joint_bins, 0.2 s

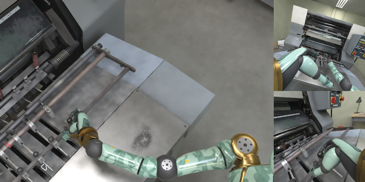R joints 89 -14 -93 40 50 -50 122, 595 -365 1054, 73 -27 -63, -39 -92 -7, 21, tips 13 14 91, 14 58 92, 5 36 61. L joints 124 49 105 80 136 66 -129, 379 78 1346, -25 -86 -45, -95 30 -5, 81, tips 13 10 103, 18 -89 104, 3 -89 105. Torso joints 726. Camera 429 125 2176, -6 -46 -88, -100 10 2

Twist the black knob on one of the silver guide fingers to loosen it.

128 129 128 126 128 127 129 30 128 136 126 129 123 125 128 128 126 128 128 128 128 128 128 128 255 128 128 128 128 128 128 128 128 128 128
